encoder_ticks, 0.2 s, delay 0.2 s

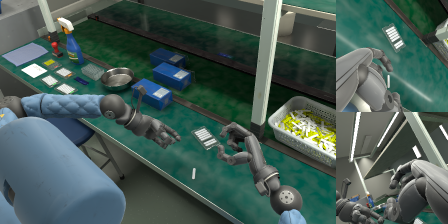R joints 58 24 -40 92 125 -31 -12, 613 15 183, -21 97 -14, 80 25 54, 8, tips 17 29 108, 25 64 109, 6 44 75, -13 40 66. L joints 101 63 -87 118 84 -46 127, 584 148 117, 9 -93 -35, -61 -33 72, 29, tips 17 -15 108, 27 -77 109, 6 -44 75, -13 -40 67. Torso joints 171. Camera 95 -333 807, 54 55 -64, 67 -74 -9
2711,2321,1597,3090,3468,1692,1908,8,17,29,108,25,64,109,6,44,75,-13,40,66,3201,2762,1058,3392,3004,1526,3491,29,17,-15,108,27,-77,109,6,-44,75,-13,-40,67,171

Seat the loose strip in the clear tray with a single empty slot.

2719,2349,1593,3105,3492,1694,1910,8,18,29,108,25,64,109,6,44,75,-13,40,66,3256,2665,1026,3382,2912,1358,3531,29,18,-15,108,27,-77,108,6,-44,75,-13,-41,66,172
